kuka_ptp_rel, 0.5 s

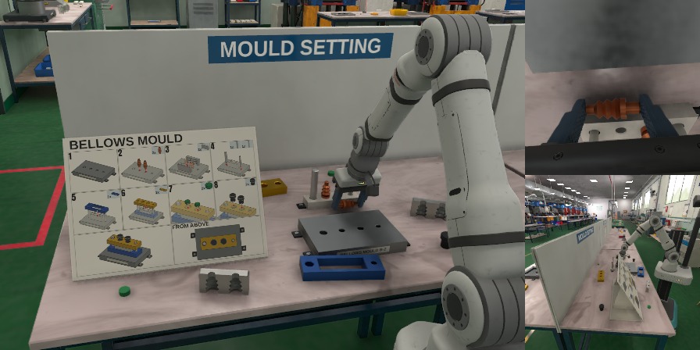R joints 67 29 112 7 19 -11, 286 -521 22, 17 -31 -94, 88 47 1, 63. Torso joints 436. Base. Camera 279 595 622, 19 -88 -43, -97 -22 2

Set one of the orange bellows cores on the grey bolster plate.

PTP_REL {A1 0.03, A2 -2.28, A3 4.34, A4 0.83, A5 -2.05, A6 -0.89}
GRIP(52.5)
